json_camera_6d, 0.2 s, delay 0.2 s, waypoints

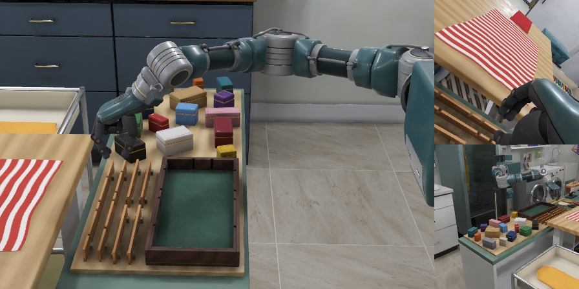R -211 14 1403, -7 88 48, -100 -7 -2, 22, tips 15 28 124, 24 65 126, 6 65 125, -10 40 66, -21 39 60. Base. Camera 1647, 1 -88 -47
{"arm": {"position": [-0.211, 0.014, 1.403], "rotation": [-0.017, 0.476, -0.879, -0.998, -0.068, -0.018], "gripper": 0.022, "thumb": [0.015, 0.028, 0.124], "index": [0.024, 0.065, 0.126], "middle": [0.006, 0.065, 0.125], "ring": [-0.010, 0.040, 0.066], "little": [-0.021, 0.039, 0.060]}, "base": [0.000, 0.000, 0.000]}

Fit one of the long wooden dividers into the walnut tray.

{"arm": {"position": [-0.257, 0.095, 1.436], "rotation": [-0.020, 0.475, -0.880, -0.997, -0.080, -0.021], "gripper": 0.022, "thumb": [0.015, 0.028, 0.124], "index": [0.024, 0.065, 0.125], "middle": [0.006, 0.064, 0.125], "ring": [-0.010, 0.039, 0.066], "little": [-0.021, 0.039, 0.060]}, "base": [0.000, 0.000, 0.000]}
